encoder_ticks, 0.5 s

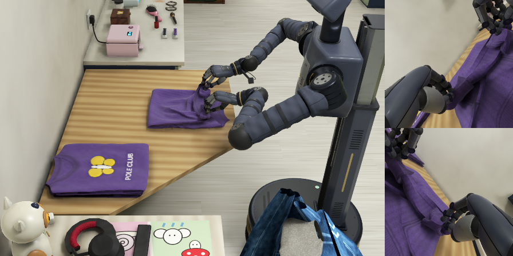R joints 35 72 -67 131 -19 -41 74, 499 -221 788, 60 3 -80, 72 42 56, 0, tips 15 48 121, 26 55 125, 5 57 125, -12 51 122, -28 53 109. L joints 61 17 -99 121 -15 -101 79, 475 -25 788, 59 10 -80, -79 26 -55, 0, tips 15 -48 121, 19 -60 126, 4 -55 124, -12 -52 122, -28 -53 109. Torso joints 558. Base. Camera 419 1641 1859, 6 -82 -57, -100 -9 2
2442,2871,1285,3540,1830,1583,2896,0,15,48,121,26,55,125,5,57,125,-12,51,122,-28,53,109,2739,2236,925,3420,1881,898,2947,0,15,-48,121,19,-60,126,4,-55,124,-12,-52,122,-28,-53,109,558,0,0,2048

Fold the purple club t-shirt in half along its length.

2372,2877,1286,3549,1713,1571,2963,0,19,71,107,20,38,117,5,48,120,-12,51,122,-28,53,109,2709,2217,885,3415,1826,870,2965,0,19,-72,107,20,-38,117,4,-48,120,-12,-52,122,-28,-54,109,558,0,0,2048
